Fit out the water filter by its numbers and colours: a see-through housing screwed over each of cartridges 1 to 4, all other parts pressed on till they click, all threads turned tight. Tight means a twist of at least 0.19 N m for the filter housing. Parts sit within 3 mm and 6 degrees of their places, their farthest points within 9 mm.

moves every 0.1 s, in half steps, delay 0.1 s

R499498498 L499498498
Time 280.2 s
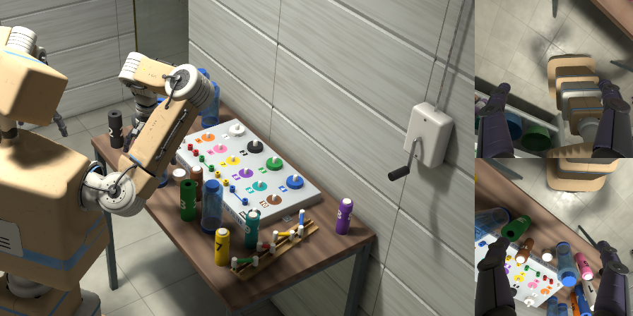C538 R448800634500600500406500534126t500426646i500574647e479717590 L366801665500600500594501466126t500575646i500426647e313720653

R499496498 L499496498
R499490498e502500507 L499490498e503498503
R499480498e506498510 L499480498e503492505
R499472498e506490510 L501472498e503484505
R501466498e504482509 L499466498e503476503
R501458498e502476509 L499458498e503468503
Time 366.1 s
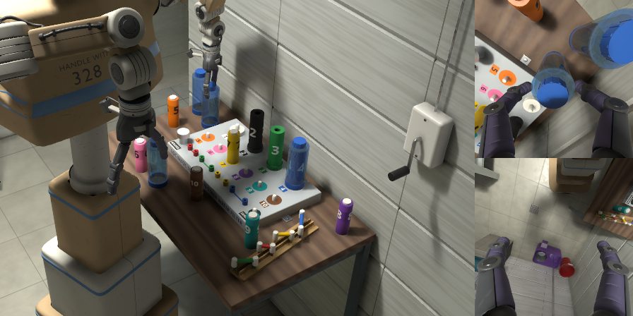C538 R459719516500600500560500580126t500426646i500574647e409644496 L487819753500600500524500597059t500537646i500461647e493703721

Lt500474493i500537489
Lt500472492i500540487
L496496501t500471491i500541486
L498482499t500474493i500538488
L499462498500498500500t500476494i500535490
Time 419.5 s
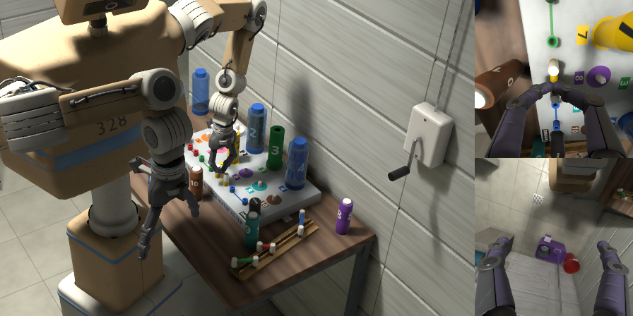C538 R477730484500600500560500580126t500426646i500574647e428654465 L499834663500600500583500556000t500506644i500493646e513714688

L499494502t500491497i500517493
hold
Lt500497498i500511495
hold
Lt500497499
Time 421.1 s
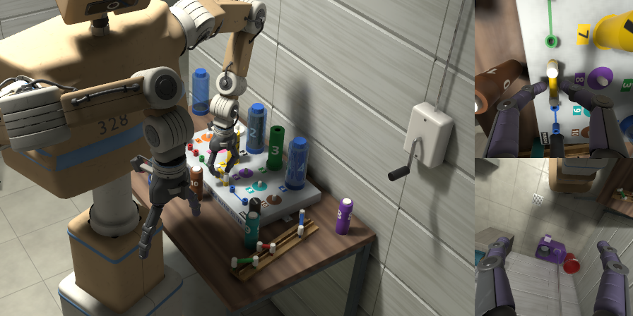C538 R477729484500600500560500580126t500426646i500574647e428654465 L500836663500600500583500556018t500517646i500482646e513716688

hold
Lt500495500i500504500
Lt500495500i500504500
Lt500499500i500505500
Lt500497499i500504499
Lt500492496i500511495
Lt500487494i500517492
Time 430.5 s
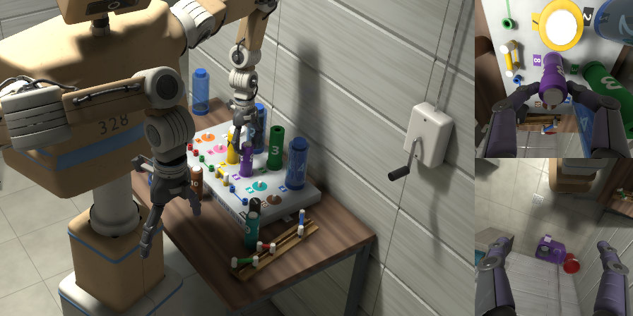C538 R478729485500600500560500580126t500426646i500574647e428654465 L519822673510599489574501567030t500523644i500476645e522697686

hold
L497494497t500468485i500545475
L497496497t500488496i500517495
Lt500501500i500499500
L497492497t500503500i500497500
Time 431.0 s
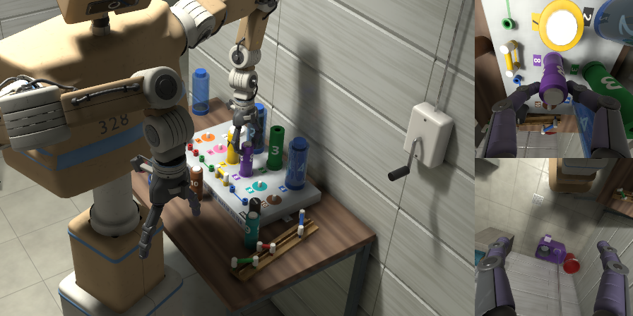C538 R477729484500600500560500580126t500426646i500574647e428654464 L519822673510599489574500567031t500524645i500476646e522697686

L499476498t500503500i500495500
L502456492500502500500
L515442475502512501500i500498500
L531440455503524503500t500501500i500499500
L548460432503530503500t500502500i500498500
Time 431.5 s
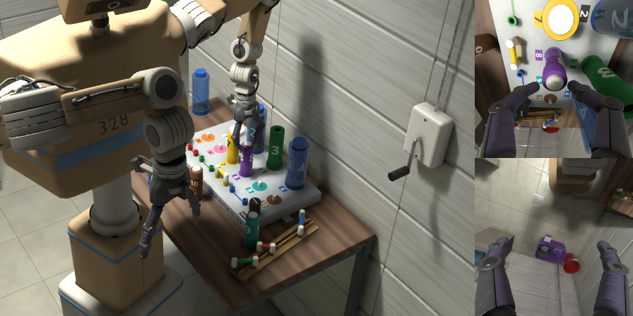C538 R477730484500600500560500580126t500426646i500574647e428654465 L520815671510599489576500565040t500528645i500471646e524690685

L557488418503532503500t500503501i500498501
L561510413505532504500
L562524415505532504500
L559532419506530502500
L559538419506530502500
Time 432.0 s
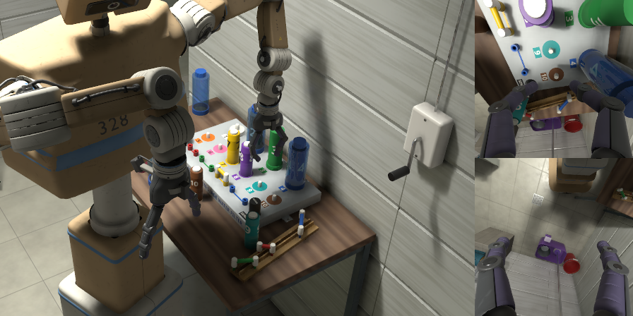C538 R477730484500600500560500580126t500426646i500574647e428654465 L535813651504599491591500541046t500531646i500469647e525693684

L557540420508530502500
L556544418508532502500e513626435
L554548417506532502500
L552548423506532500500
L546550432508532500500
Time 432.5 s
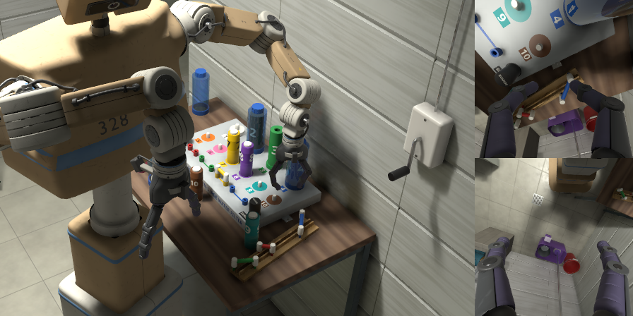C538 R477730484500600500560500580126t500426646i500574647e428654465 L550824630500600494599500515046t500532646i500469647e526724673

L536546445506530500500
L523540463504526499500
L512530480505520497500
L504514495503512497500
hold
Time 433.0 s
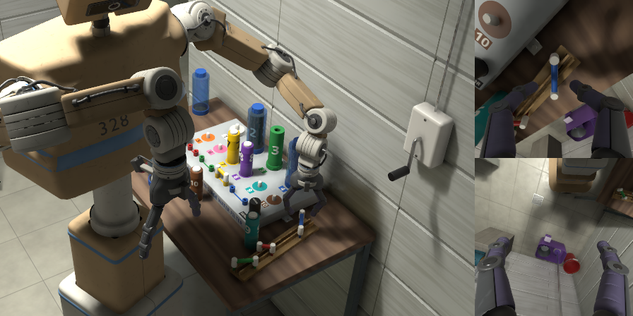C538 R477730484500600500560500580126t500426646i500574647e428654465 L559836617499600499600501490046t500532646i500469647e530736654

L498498501
hold
Lt500495500i500505500
L496500501
L494502500t500495500i500505500
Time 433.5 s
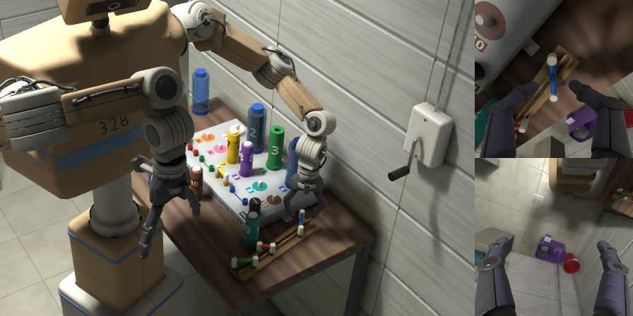C538 R477729484500600500560500580126t500426646i500574647e428654465 L560837617500600499599500488041t500529646i500471647e530736653

L494504500t500495500i500505500
L496506499t500495500i500505500
L498510499t500495500i500505500
L498514499t500495500i500505500
L498518501t500495500i500505500
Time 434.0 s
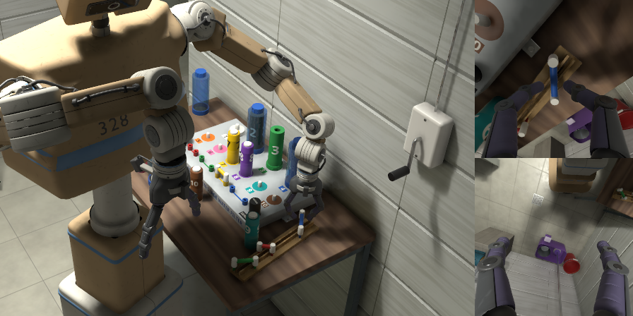C538 R477729484500600500560500580126t500426646i500574647e428654465 L559839617500600499599500488026t500521646i500478647e530738652

L498520501t500495500i500505500
L496514499t500495500i500505500
Lt500495500i500505500
L498498499t500495500i500505500
Lt500495500i500505500
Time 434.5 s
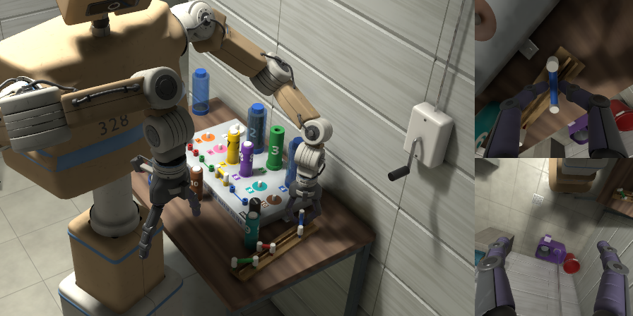C538 R477729484500600500560500580126t500426646i500574647e428654465 L559843617500600499599500488011t500513646i500485647e529739650

Lt500499500i500502500
Lt500496498i500508497
Lt500491496i500515493
Lt500487494i500520490
Li500518491
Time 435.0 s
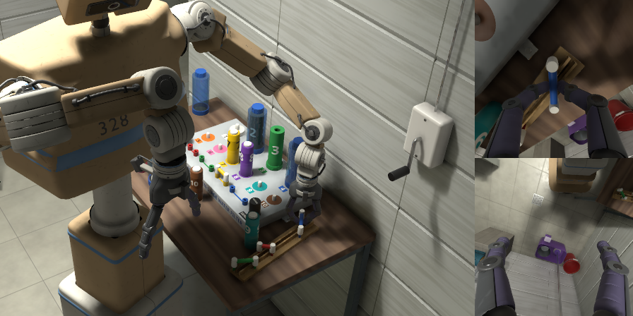C538 R477729484500600500560500580126t500426646i500574647e428654465 L559843617500600499599500488006t500511646i500488646e529739650

L496494499t500487494i500518492
L496488501
L495478503
L494466509500498500500
L482448522500488500500
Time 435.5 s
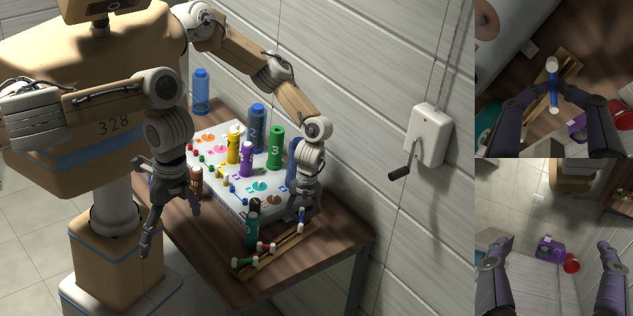C538 R477729484500600500560500580126t500426646i500574647e428654465 L559841617500600499599500488005t500510645i500488646e529739651

L469436537500476500500
L451438559502470501500
L439452571500470500500
L428462576499470502500
L419466569499470502500
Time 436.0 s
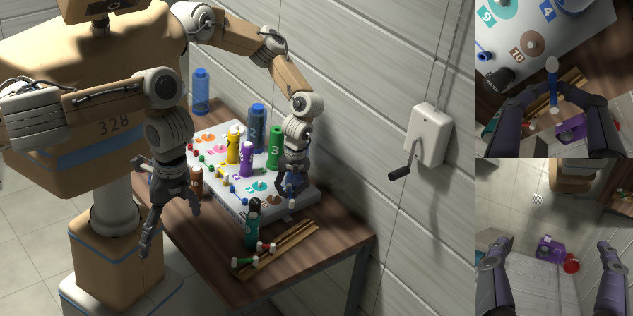C538 R477729484500600500560500580126t500426646i500574647e428654465 L549828630501600500600499510005t500510645i500488646e526729668

L409468554499470502500
L402470540500470500500
L398476526500470500500
L396484517499470502500
L411508509499470502500
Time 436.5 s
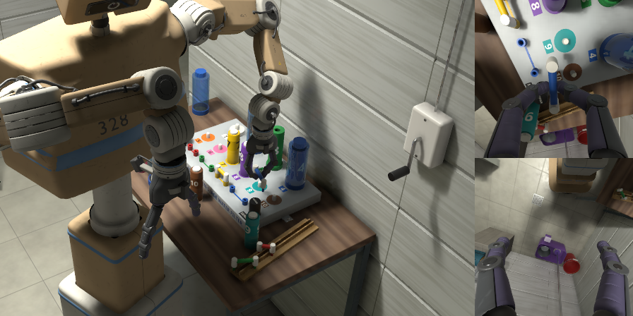C538 R477730484500600500560500580126t500426646i500574647e428654465 L525821642501600500593499536005t500510645i500488646e522714683

L432530506500470500500
L460538504500474500500
L481532503500480500500
L494518500
L498506501500496500500
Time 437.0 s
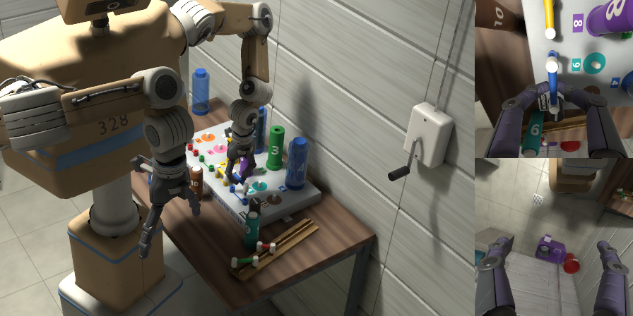C538 R477729484500600500560500580126t500426646i500574647e428654465 L513829643500600500583500556005t500510645i500488646e517718684

L498498499
hold
L498498499
L498508501
L496518501
L496524501
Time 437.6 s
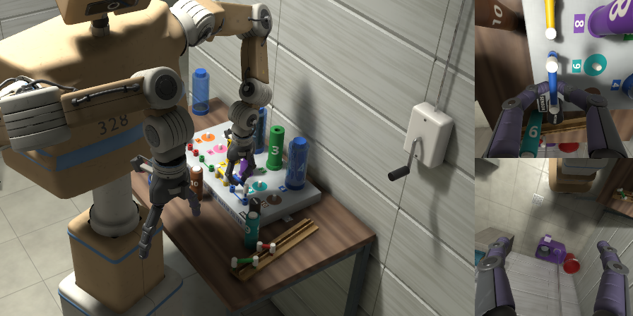C538 R477729484500600500560500580126t500426646i500574647e428654465 L513830643500600500583500557005t500510645i500488646e516719684

L498526501
L498520501
L498514499
L498506499
hold
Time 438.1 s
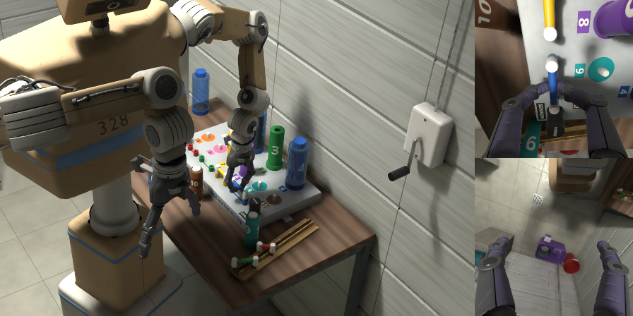C538 R477729484500600500560500580126t500426646i500574647e428654465 L513836644500600500583500556005t500510645i500488646e514724683

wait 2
Lt500494497i500509496
L498494499t500500501i500501500
L498490499t500502500i500498500
L498486499t500504500i500496500
L496480499
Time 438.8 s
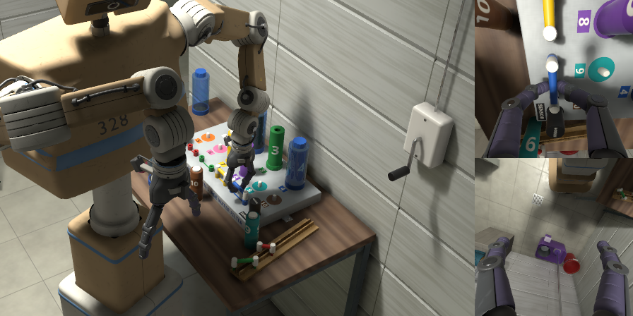C538 R477729484500600500560500580126t500426646i500574647e428654465 L513836644500600500583500556009t500512646i500487647e514724683

L499474498
L499480498t500502500
Lt500502500
hold
Lt500501500
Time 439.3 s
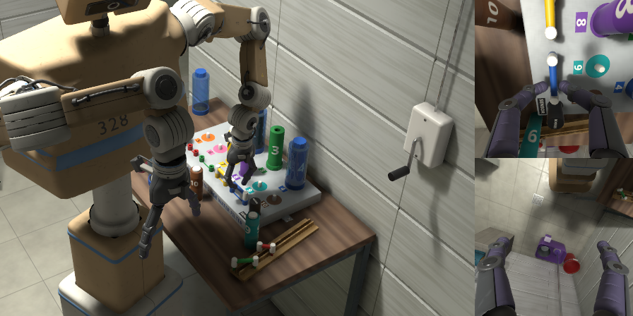C538 R477730484500600500560500580126t500426646i500574647e428654465 L513832643500600500583500556016t500517646i500484646e516721684

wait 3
L499498498i500499500
hold
L498498499
hold
hold
Lt500495500i500504500
hold
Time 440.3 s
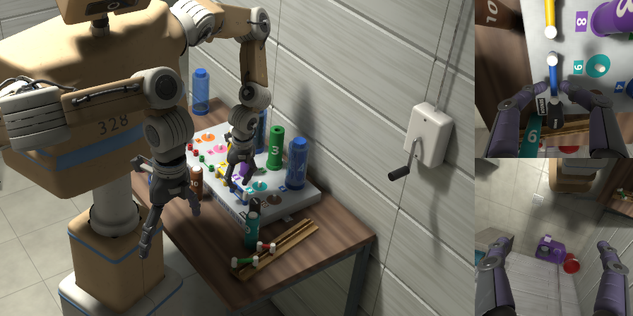C538 R477729484500600500560500580126t500426646i500574647e428654465 L513832643500600500583500556017t500517646i500483646e516721684

Lt500495500i500504500
Lt500495500i500505500
Lt500495500
Lt500495500i500505500
Lt500495500i500505500
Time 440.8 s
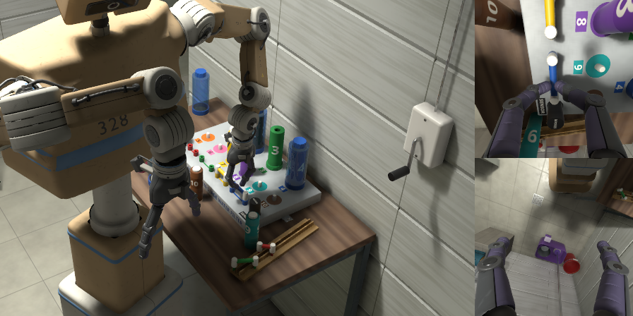C538 R477729484500600500560500580126t500426646i500574647e428654465 L513832643500600500583500556002t500508646i500489646e516721684

Lt500497500i500505500
L498502499t500499500i500503500
L498512499t500496498i500506497
L496520499t500495498i500506497
L498524501t500493497i500509496
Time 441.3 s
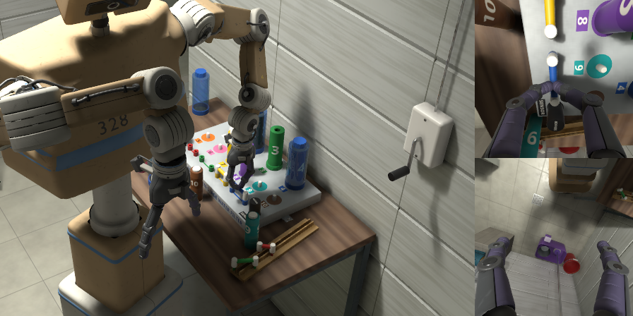C538 R477729484500600500560500580126t500426646i500574647e428654465 L513833643500600500583500556000t500505646i500492646e515722684

L498526501t500494498
L496524501
L496516501
L496502501
L496494501
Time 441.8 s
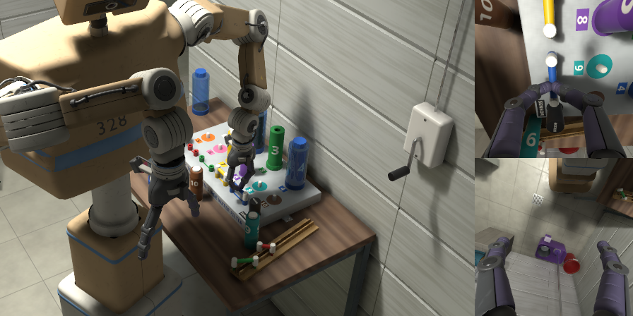C538 R477730484500600500560500580126t500426646i500574647e428654465 L514834643500600500583500556000t500504645i500491646e515723683

hold
hold
hold
hold
L496504501t500497499i500508497
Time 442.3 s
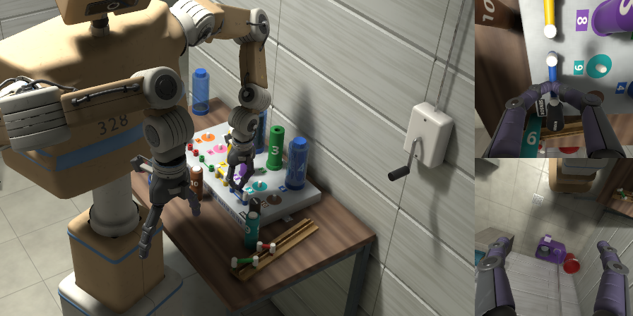C538 R477729484500600500560500580126t500426646i500574647e428654465 L513833643500600500583500556000t500504646i500492647e515722684

L496506501t500504499i500501498
L496508501t500511500i500494499
L496510501t500513501i500491500
L498512501t500514502i500490501
L498510501t500508501i500493501
L498504499t500502500i500498500
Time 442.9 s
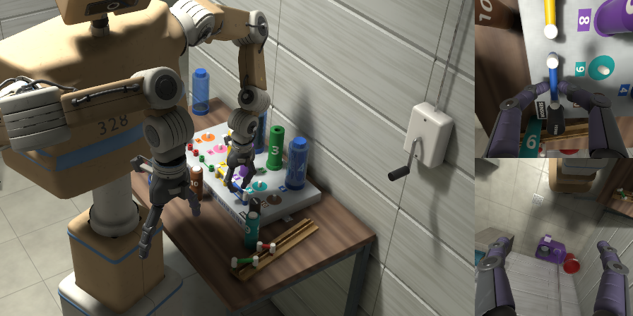C538 R477730484500600500560500580126t500426646i500574647e428654465 L513836643500600500583500556015t500516646i500485646e514724683

Lt500499500
Lt500498500i500501500
hold
Lt500495500i500504500
Li500504500
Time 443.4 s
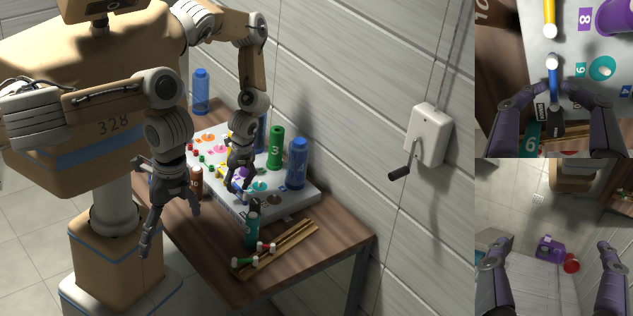C538 R477729484500600500560500580126t500426646i500574647e428654465 L513836643500600500583500556018t500518646i500483646e514725683

Lt500495500i500504500
Lt500495500i500504500
Lt500495500i500504500
Lt500498499i500504499
Lt500493496i500511495
Lt500489494i500518491
Lt500488494i500518491
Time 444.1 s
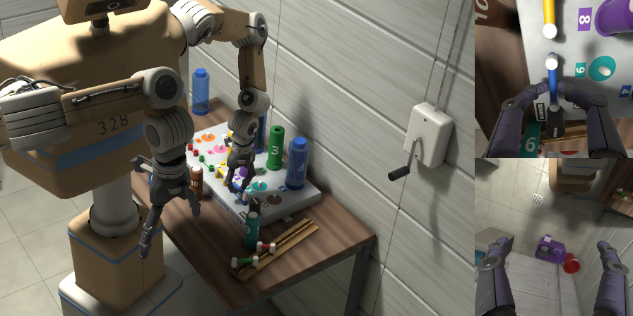C538 R477729484500600500560500580126t500426646i500574647e428654465 L513837643500600500583500556007t500511646i500488646e514725683

L496494499t500488495i500518492
L496490499
hold
Lt500487494
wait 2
Lt500494497i500509496
Lt500499500i500500501
L497476497t500502500i500498500
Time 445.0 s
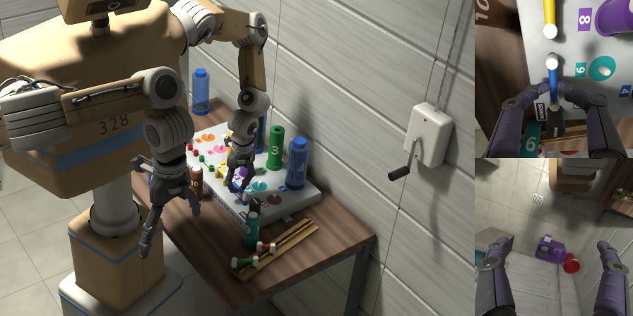C538 R477729484500600500560500580126t500426646i500574647e428654465 L513836643500600500583500556007t500511646i500488646e514724683

L496456493500496500500t500504500i500496500
L490438475500484500500t500511499i500490499
L484434452500470500500t500511500i500490500
L478452428500462500500i500492500
L473476408500458500500
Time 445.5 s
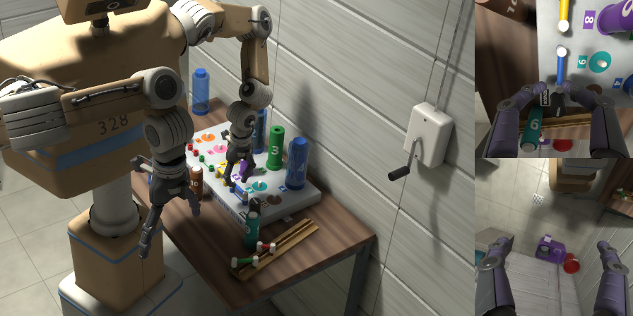C538 R477729484500600500560500580126t500426646i500574647e428654465 L512825638500600500576500565025t500522646i500480646e517720683

L474498398500458500500
L479508393500458500500e505604400
L490514392502460501500e524582382
L500514392502460501500e539554374
L512514394502458499500e542532375
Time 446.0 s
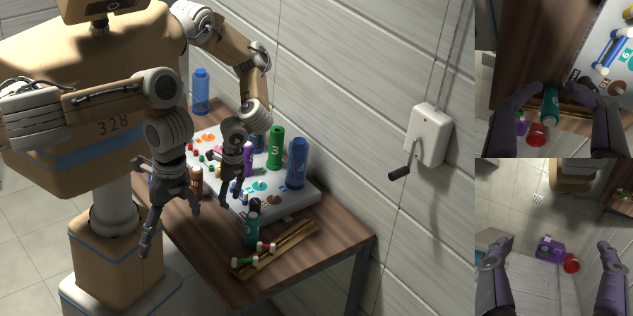C538 R477730484500600500560500580126t500426646i500574647e428654465 L507824612500600499548501588032t500525646i500476646e518742664

L522514396500458500500e542512383
L530516396500458500500e541500389
L535518402500458500500e535490395
L534524414500458500500e520492410
L529530433500462500500e501500434
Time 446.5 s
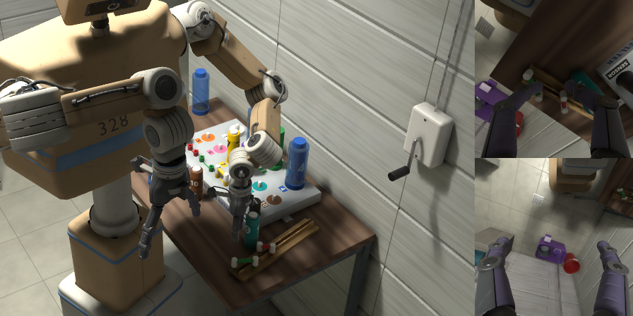C538 R477730484500600500560500580126t500426646i500574647e428654465 L513829585500600500514500599032t500525646i500476646e528745635

L518530457498466499500e490510460
L508526477499474498500e489510480
L502516494499484498500
hold
hold
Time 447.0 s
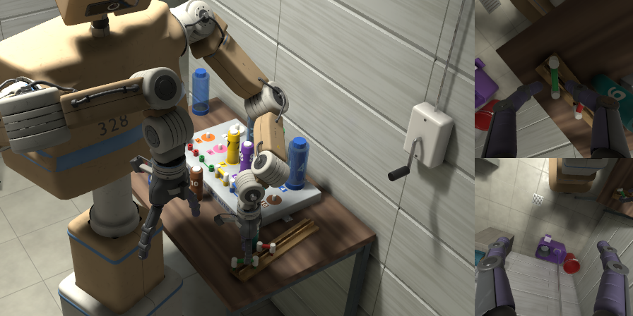C538 R477729484500600500560500580126t500426646i500574647e428654465 L518836575500600501488499599032t500525646i500476646e527747625

hold
L498512501t500495500i500505500
L497526503
L497530503t500495500i500505500
L498524501t500495500i500505500
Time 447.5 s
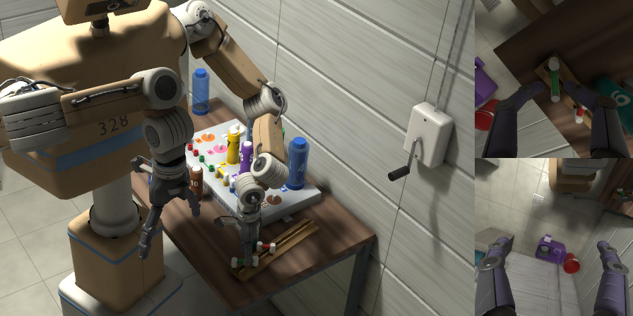C538 R477730484500600500560500580126t500426646i500574647e428654465 L518839575500600500487500599025t500521646i500479647e526747625

L498514501t500495500i500505500
L498506501t500495500i500505500
Lt500495500i500505500
Lt500495500i500505500
Lt500495500i500505500
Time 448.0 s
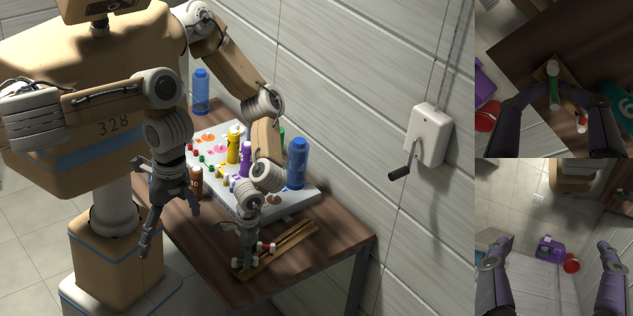C538 R477730484500600500560500580126t500426646i500574647e428654465 L518843575500600500487500599011t500514646i500486647e524748625

Lt500498499i500503499
Lt500494497i500510496
Lt500489494i500517491
Lt500487494i500519491
hold
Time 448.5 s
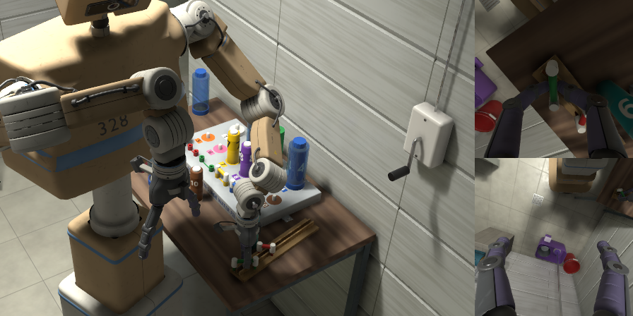C538 R477730484500600500560500580126t500426646i500574647e428654465 L517843575500600500487500599005t500511646i500488646e524748625

L499496502
L499492502
L498482501
L498470501
L493450511500506500500
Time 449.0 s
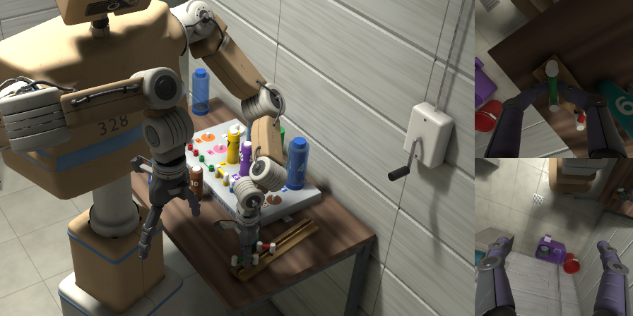C538 R477730484500600500560500580126t500426646i500574647e428654465 L517841575500600500487500599004t500510645i500489646e525748625

L487428524500516500500
L476418541500524500500e537464525
L464420563500526500500e548448530
L455434583502526501500e547444533
L447450595501526502500e537448539
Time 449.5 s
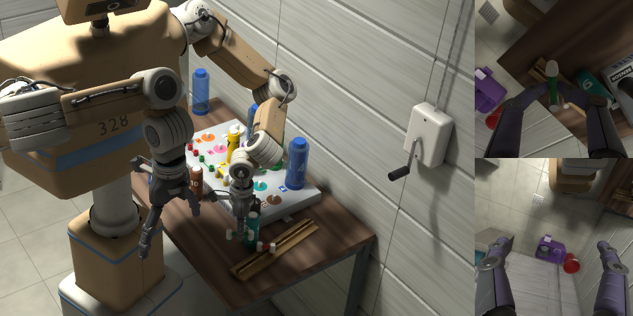C538 R477730484500600500560500580126t500426646i500574647e428654465 L512824585501600499504501600004t500510645i500489646e532741631

L444466601503526503500e523462546
L442476607503528503500e505476559
L445480609502528501500e492484576
L450482609500526500500e482478597
L455484606500526500500
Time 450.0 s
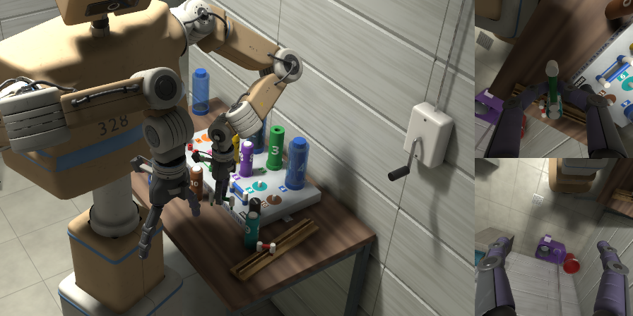C538 R477730484500600500560500580126t500426646i500574647e428654465 L499817611501600499527500596004t500510645i500489646e536733646

L460484603501526502500
L465486596499524502500
L473486590499522502500
L483484595499522498500
L486482598498524499500
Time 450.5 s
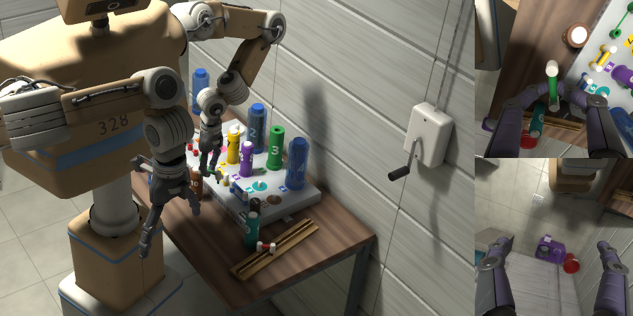C538 R477729484500600500560500580126t500426646i500574647e428654465 L490814637499600501546500589004t500510645i500489646e526718677

L491482608499526498500
L492488612497528497500
L492496614497528497500
L492514614499528498500
L490534605501526498500
